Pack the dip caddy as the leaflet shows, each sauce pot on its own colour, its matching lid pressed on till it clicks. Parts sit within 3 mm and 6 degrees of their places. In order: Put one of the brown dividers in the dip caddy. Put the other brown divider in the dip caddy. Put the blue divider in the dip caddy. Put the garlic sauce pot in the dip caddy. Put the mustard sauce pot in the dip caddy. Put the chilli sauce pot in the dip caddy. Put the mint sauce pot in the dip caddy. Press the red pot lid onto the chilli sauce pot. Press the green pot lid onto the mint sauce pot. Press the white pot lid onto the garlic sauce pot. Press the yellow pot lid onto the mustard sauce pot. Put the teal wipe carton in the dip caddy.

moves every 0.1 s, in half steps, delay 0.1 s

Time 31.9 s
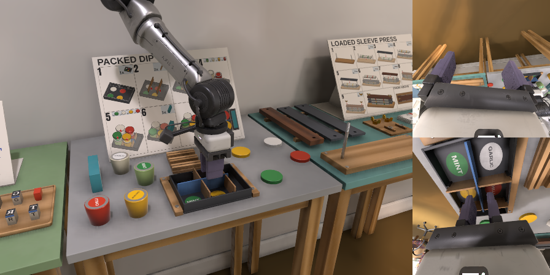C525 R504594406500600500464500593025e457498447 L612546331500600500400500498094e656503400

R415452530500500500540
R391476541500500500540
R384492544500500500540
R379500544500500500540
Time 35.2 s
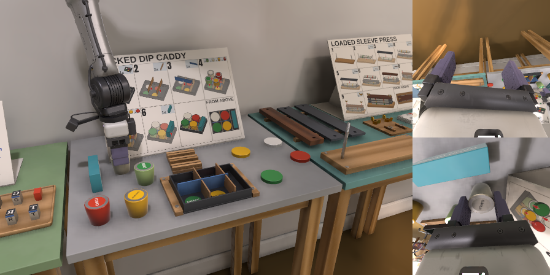C525 R445598428500600500465501594048e432474449 L612546331500600500400500498094e656503400

R502470499500500500490
R508446494
R525432487
R555436476
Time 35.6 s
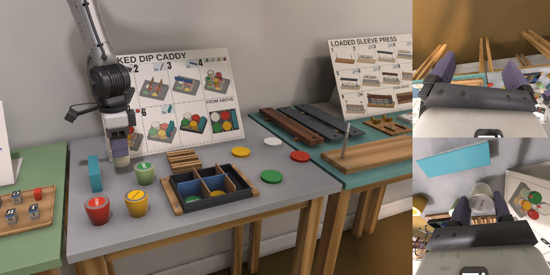C525 R446590427500600499465501594048e429469449 L612546331500600500400500498094e656503400

R585454461
R605476450
R609492446
R610500448
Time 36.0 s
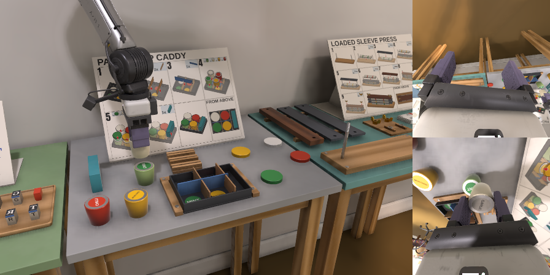C525 R463582419500600499464500593048e428467450 L612546331500600500400500498094e656503400

R608502448
R596502456
R576504465
R545512478
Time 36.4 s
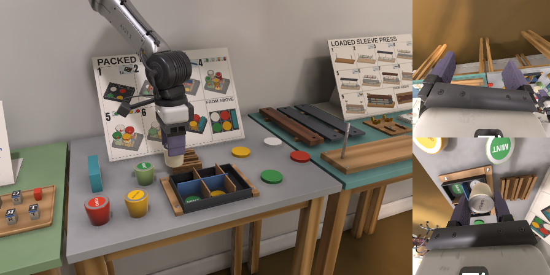C525 R484582409500600499465500594048e437480449 L612546331500600500400500498094e656503400

R521520489
R506520498
R500514500
R500508500
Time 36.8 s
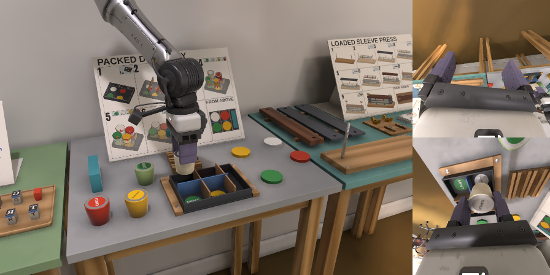C525 R489586407500600499465501593048e442486448 L612546331500600500400500498094e656503400

R500506500
hold
hold
R500502500
R500514500
